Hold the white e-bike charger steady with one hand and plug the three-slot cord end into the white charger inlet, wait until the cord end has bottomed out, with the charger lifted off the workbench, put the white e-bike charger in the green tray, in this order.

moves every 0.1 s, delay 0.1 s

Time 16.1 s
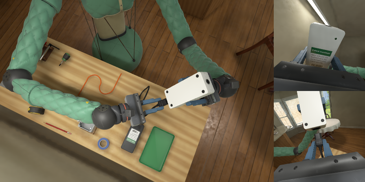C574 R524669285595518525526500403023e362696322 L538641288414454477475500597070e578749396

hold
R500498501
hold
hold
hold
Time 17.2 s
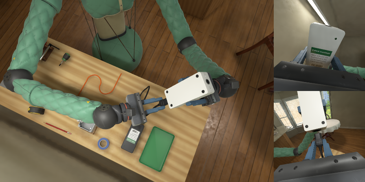C574 R525667285595517525526499403023e363696322 L538641288414454478475500597070e578749396

R504494503
R503494502
R503494502
R503493502
R504493503 L500498502
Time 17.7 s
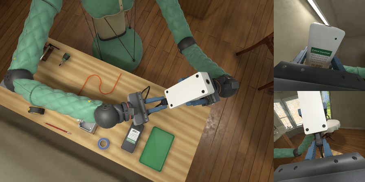C574 R527665285595517525526499403023e364694321 L538641288414454477475500597070e578749396

R504493503
R504493503 L499499502
R504492503 L498500501
R505492503500500499500 L498501501
R505492503 L497501501
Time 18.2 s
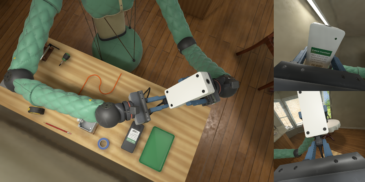C574 R528664286595518525526499403023e366693321 L538641288414454478475500597070e577749396

R505492503 L496502501
R505491504 L495503500
R506490504 L495504500
R507489504 L494505500
hold
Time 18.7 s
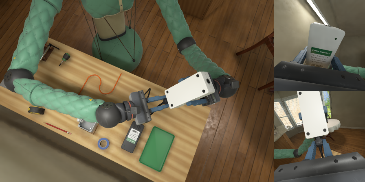C574 R528663285595519525526499403023e366692320 L538641288415453478474501597070e577749396

hold
hold
R504492504 L496502501
R504493504e510505498 L497501501
R503494503e509503498 L498500501
R502496503e507506499 L499499501
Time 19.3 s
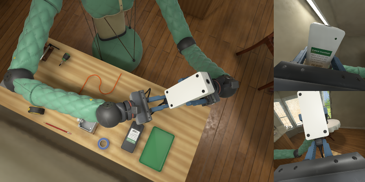C574 R529663286595518525526500403023e366691320 L538641288414454478474501597070e577749396

R501497503 L499497501
R500498503 L500496502
R500499502 L501496502
hold
hold
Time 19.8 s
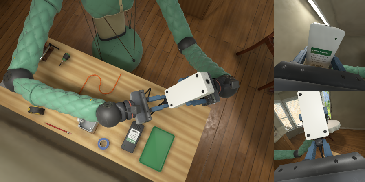C574 R529662286595516525526500403023e366692320 L538641288414455478475500597070e578748395

R500499502
R500499502499499500526
R500498502
R500498502500500500527
R497497501
R492496500
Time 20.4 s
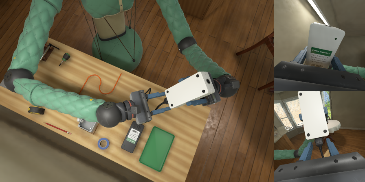C574 R528662286595516525526500403050e366692320 L538641288414454478475500597070e578748395

R483495497 L500498501501500500500
R475494495 L499499499501500498500
R468493493 L498501497503501495500
R463492491 L497503494505502492500
R462492491 L497506491507502488500
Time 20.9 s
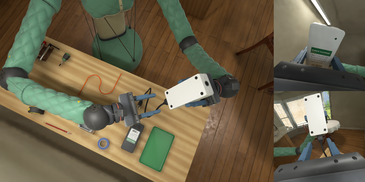C574 R514660282595516525526500403050e356693323 L537642286411462477476497597070e582745395

R462491491 L496508489509502486500
R465491492e484501506 L497509488510502484500
R469492493 L497509488510503484500
R477494496 L498509488510503484500
R484495497 L497510488510502484500
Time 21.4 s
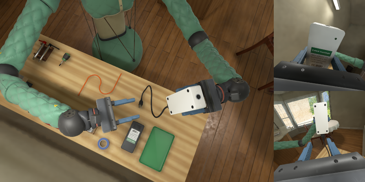C574 R497657278595516525526500403050e345693327 L535648280403492478479487597070e591728393

R493497499 L497512489510502483500
L498513489510502483500
L498514489510501484500
L498516489510500484500
L498518489510500484500e498467489
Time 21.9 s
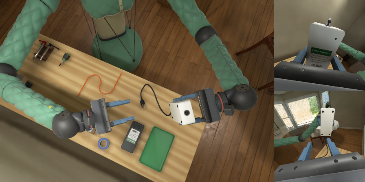C574 R495657277595516525526500403050e344693328 L533657273405525482476476594070e595711389

L498518489510499484500
L499521489510498484500
L499525489510497484500
R500498502 L499528488510497484500
L498529489509496483500
